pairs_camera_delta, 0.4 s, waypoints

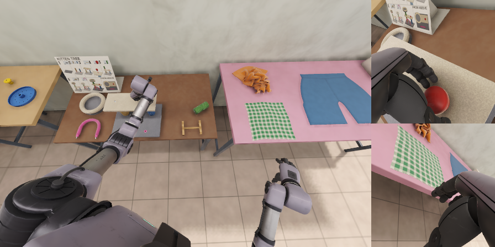R 490 254 665, 24 34 91, 43 -88 21, 96, tips 15 -12 123, 26 105 124, 5 106 125, -16 106 122, -40 102 103. L -287 -174 860, 20 40 89, 87 34 -35, 59, tips 15 -10 124, 24 -84 125, 5 -83 125, -11 -40 66, -27 -38 60. Base. Head 28 67. Camera 1629, 0 -40 -92

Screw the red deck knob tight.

R: position x=+0 y=+0 z=+0 rotation rx=+0.0 ry=-0.1 rz=+0.0 thumb thumb_x=+0 thumb_y=+0 thumb_z=+0 index index_x=+0 index_y=+0 index_z=+0 middle middle_x=+0 middle_y=+0 middle_z=+0 ring ring_x=+0 ring_y=+0 ring_z=+0 little little_x=+0 little_y=+0 little_z=+0 | L: position x=+0 y=+1 z=+0 rotation rx=-0.5 ry=-17.1 rz=-38.1 grip=-1 thumb thumb_x=+0 thumb_y=+0 thumb_z=+0 index index_x=+0 index_y=-1 index_z=+0 middle middle_x=+0 middle_y=+0 middle_z=-1 ring ring_x=+0 ring_y=+1 ring_z=-1 little little_x=+0 little_y=+0 little_z=+0 | base forward=+0 left=+0 turn_left=+0.0
